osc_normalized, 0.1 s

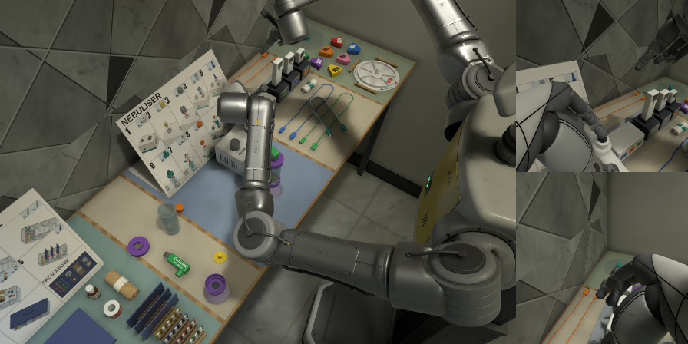R 673 -491 1113, 56 -9 -82, -16 -99 -1, 65, tips 12 10 134, 26 91 136, 7 91 135, -11 43 71. L 637 -261 1064, -33 -52 -79, -80 60 -6, 20, tips 14 -25 134, 18 -76 135, 6 -47 80, -11 -44 71. Base. Camera 331 572 1915, 19 -56 -81, -94 -35 2

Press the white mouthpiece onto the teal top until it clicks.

[0.002, -0.001, -0.002, 0.000, 0.000, 0.000, -0.26, 0.000, 0.000, 0.000, 0.000, 0.000, 0.000, 0.000, 0.000, 0.000, 0.000, 0.000, 0.000, 0.002, -0.001, 0.025, 0.000, 0.000, 0.000, 0.60, 0.000, 0.000, 0.000, 0.000, 0.000, 0.000, 0.000, 0.000, 0.000, 0.000, 0.000, 0.000, 0.000, 0.000, 0.000]
